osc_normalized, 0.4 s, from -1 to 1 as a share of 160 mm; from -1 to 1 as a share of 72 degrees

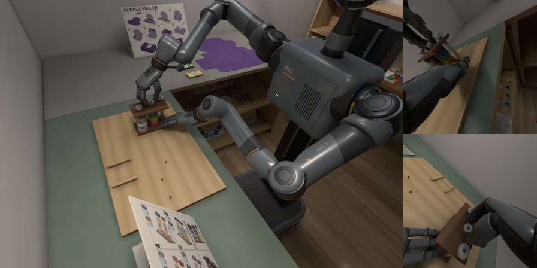R 563 -314 142, 0 0 -100, 99 15 0, 17, tips 16 29 123, 25 63 125, 6 61 124, -14 43 56. L 447 -221 6, 4 -4 -100, -69 72 -6, 28, tips 58 -103 74, 33 -143 96, 6 -152 102, -22 -144 97. Base. Camera 707 388 660, -34 -62 -71, -90 44 5

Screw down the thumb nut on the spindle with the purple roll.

[0.005, 0.001, 0.000, 0.003, 0.000, -0.575, 0.96, 0.000, 0.000, 0.000, 0.000, 0.000, 0.000, 0.000, 0.000, 0.000, 0.000, 0.000, 0.000, 0.000, 0.000, 0.000, 0.000, 0.000, 0.000, 0.73, 0.000, 0.000, 0.000, 0.000, 0.000, 0.000, 0.000, -0.006, 0.000, 0.000, 0.000, 0.000, 0.000, 0.000, 0.000]
